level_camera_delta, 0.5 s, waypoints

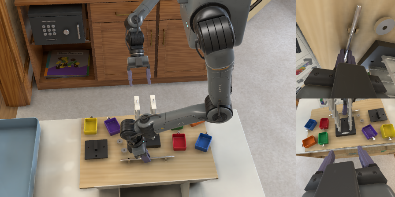R -21 1293 1359, 11 71 -70, -99 0 -16, 74. L 12 1423 1026, 34 94 3, -9 0 100, 12. Base. Camera 1449, 1 72 70, 100 -1 0

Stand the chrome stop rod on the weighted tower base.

R500500500 L500499499500500500488
